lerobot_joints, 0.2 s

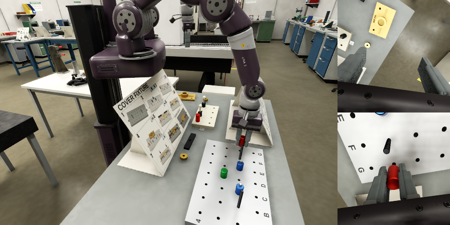R joints 14 45 61 51 -1 23 -84, 439 -287 67, -1 0 -100, -94 34 1, 21. L joints 33 9 11 134 -1 25 -32, 278 331 334, -1 0 -100, -1 100 0, 94. Torso joints 923. Base. Camera 174 -839 521, -2 87 -49, 100 0 -4
{"right_j1.pos": 14.4, "right_j2.pos": 45.5, "right_j3.pos": 61.2, "right_j4.pos": 50.8, "right_j5.pos": -0.5, "right_j6.pos": 22.9, "right_j7.pos": -83.8, "right_grip.pos": 22, "left_j1.pos": 33.3, "left_j2.pos": 9.4, "left_j3.pos": 11.3, "left_j4.pos": 134.3, "left_j5.pos": -0.5, "left_j6.pos": 25.4, "left_j7.pos": -32.4, "left_grip.pos": 100, "t1.pos": 922.5, "forward.pos": 0.0, "left.pos": 0.0, "turn_left.pos": 0.0}

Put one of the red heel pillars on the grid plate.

{"right_j1.pos": 14.4, "right_j2.pos": 45.8, "right_j3.pos": 61.1, "right_j4.pos": 50.6, "right_j5.pos": -0.6, "right_j6.pos": 22.7, "right_j7.pos": -83.8, "right_grip.pos": 12, "left_j1.pos": 33.3, "left_j2.pos": 9.5, "left_j3.pos": 11.3, "left_j4.pos": 134.3, "left_j5.pos": -0.6, "left_j6.pos": 25.4, "left_j7.pos": -32.3, "left_grip.pos": 100, "t1.pos": 922.6, "forward.pos": 0.0, "left.pos": 0.0, "turn_left.pos": 0.0}
